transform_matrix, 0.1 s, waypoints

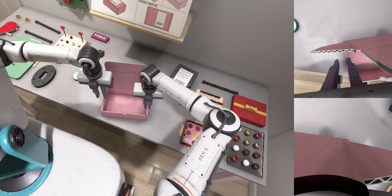R 479 -109 828, 1 -2 -100, 26 -96 2, 9. L 424 108 882, 1 0 -100, 26 -97 1, 23. Base. Camera 90 -191 1601, 48 11 -87, 34 -94 7
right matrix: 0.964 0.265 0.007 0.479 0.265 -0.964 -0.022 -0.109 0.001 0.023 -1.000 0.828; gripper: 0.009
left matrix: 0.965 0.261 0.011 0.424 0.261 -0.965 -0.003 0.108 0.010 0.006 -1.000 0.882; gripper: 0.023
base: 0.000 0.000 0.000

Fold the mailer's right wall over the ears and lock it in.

right matrix: 0.967 0.255 0.013 0.479 0.255 -0.965 -0.060 -0.109 -0.003 0.062 -0.998 0.810; gripper: 0.005
left matrix: 0.966 0.258 0.002 0.423 0.258 -0.966 0.004 0.108 0.003 -0.004 -1.000 0.871; gripper: 0.024
base: 0.000 0.000 -0.001
